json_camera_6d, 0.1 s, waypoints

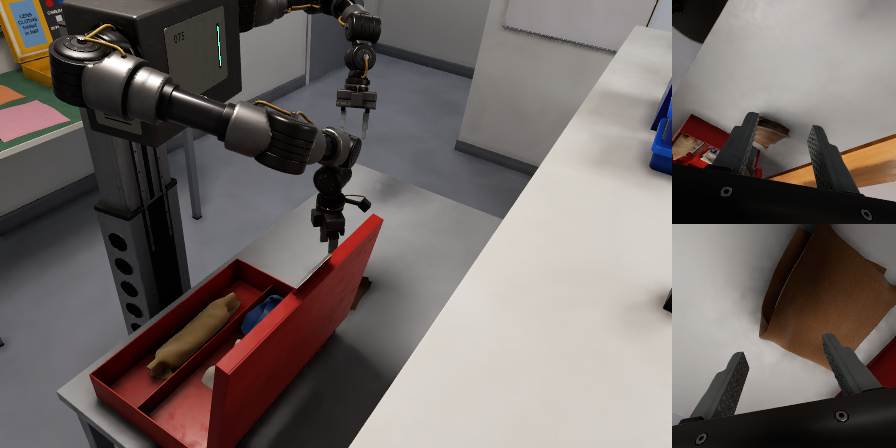R -21 59 1327, -6 82 57, 26 56 -79, 72. L 49 -258 1478, -8 97 23, 100 8 3, 49. Base. Camera 941, 7 -80 -60
{"right": {"position": [-0.021, 0.059, 1.327], "rotation": [0.965, -0.094, 0.246, 0.256, 0.563, -0.786], "gripper": 0.072}, "left": {"position": [0.049, -0.258, 1.478], "rotation": [-0.010, -0.228, 0.974, 0.997, 0.078, 0.029], "gripper": 0.049}, "base": [0.000, 0.000, 0.000]}

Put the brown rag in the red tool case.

{"right": {"position": [-0.021, 0.069, 1.338], "rotation": [0.966, -0.095, 0.239, 0.250, 0.556, -0.793], "gripper": 0.072}, "left": {"position": [0.050, -0.259, 1.477], "rotation": [-0.010, -0.227, 0.974, 0.997, 0.078, 0.029], "gripper": 0.049}, "base": [0.000, 0.000, 0.000]}
